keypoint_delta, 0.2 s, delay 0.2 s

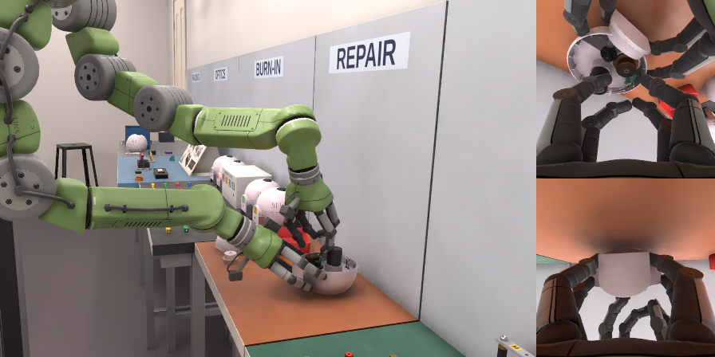R 83 361 896, 79 57 24, -29 0 96, 50, tips 18 -36 147, 18 31 146, -18 58 149, -18 -52 147. L 109 304 930, 22 93 30, -80 -1 61, 36, tips 19 26 146, 18 -26 147, -18 2 139, -18 18 147. Base. Camera 402, 0 19 98, 100 -2 0

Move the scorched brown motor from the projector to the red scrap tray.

R501500500494501514503501485t500516496i498467489m497454497r498549491 L499522499497500503504500497t500500500i500499501m500500500r500500500 B500500500
